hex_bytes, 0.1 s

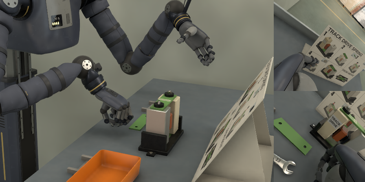R -45 560 1311, 2 100 -1, 98 -2 -18, 2, tips 18 34 106, 19 57 108, 6 45 63, -10 43 55, -22 42 51. L 200 321 1407, -21 33 -92, -90 -44 5, 96, tips 15 12 123, 21 -106 124, 4 -106 125, -13 -107 122, -28 -104 102. Base. Camera 585, 1 32 95, 100 -3 0

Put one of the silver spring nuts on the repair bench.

8127FF86D8197FE807FFF800800800800800800800800800800800800800800800800800800800800800000800800800800800800800800800800800800800800800800800800
